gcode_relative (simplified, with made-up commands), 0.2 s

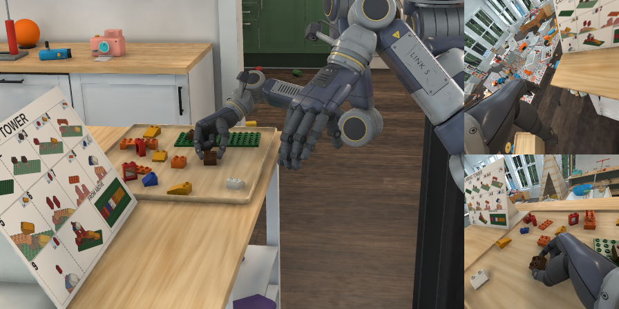R 431 -218 28, 19 74 -64, 97 -25 0, 15, tips 16 25 124, 15 67 125, 6 45 63, -10 43 56, -22 42 50. L 369 345 232, 0 0 -100, -91 -42 -1, 96, tips 15 12 123, 21 -106 124, 4 -106 125, -13 -107 122, -28 -104 102. Base. Camera 714 1312 617, -20 -91 -36, -97 23 -4

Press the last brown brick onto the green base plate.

T1 G91 G1 X-0.7 Y-2.6 Z-2.8 A0.0 B0.0 C0.0 S0.4
